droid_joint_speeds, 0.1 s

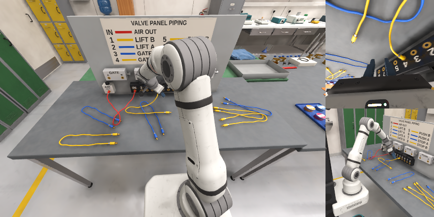R joints -23 25 101 -40 51 98, 617 117 104, 33 -40 -85, 77 64 1, 28. Torso joints 405. Base. Head -3 46. Camera 4 145 597, 70 -4 -72, -6 -100 0

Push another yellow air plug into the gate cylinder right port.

[-0.01, 0.07, 0.03, 0.15, 0.36, 0.81, 0.75, 0.000, 0.000, 0.000, 0.00, 0.00, 0.00]
